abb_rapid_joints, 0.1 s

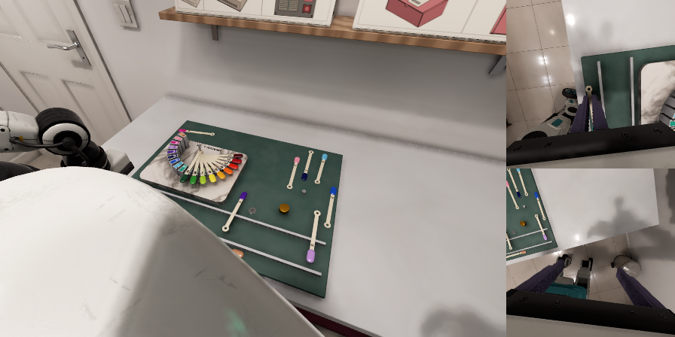R joints 117 42 -79 117 -58 105 -99, 326 -152 301, 0 0 -100, 0 -100 0, 128. L joints 71 133 -100 137 -99 64 120, 131 478 23, 0 0 -100, 91 42 0, 8. Torso joints 391. Base. Camera 128 55 500, 50 48 -72, 69 -73 0
T_ROB_R: MoveAbsJ [116.9,41.6,-78.8,116.6,-57.9,105.5,-98.5], vmax, fine, tool0;
T_ROB_R: g_MoveTo 128.0;
T_ROB_L: MoveAbsJ [71.1,133.2,-100.3,137.0,-98.9,64.1,119.5], vmax, fine, tool0;
T_ROB_L: g_MoveTo 7.9;
Set_torso [390.6];
Set_base [0.0,0.0,0.0];

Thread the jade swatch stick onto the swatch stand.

T_ROB_R: MoveAbsJ [116.9,41.7,-78.8,116.6,-57.9,105.5,-98.6], vmax, fine, tool0;
T_ROB_L: MoveAbsJ [70.6,135.3,-94.4,138.2,-94.1,67.7,117.5], vmax, fine, tool0;
T_ROB_L: g_MoveTo 0.0;
Set_base [0.0,0.1,0.0];
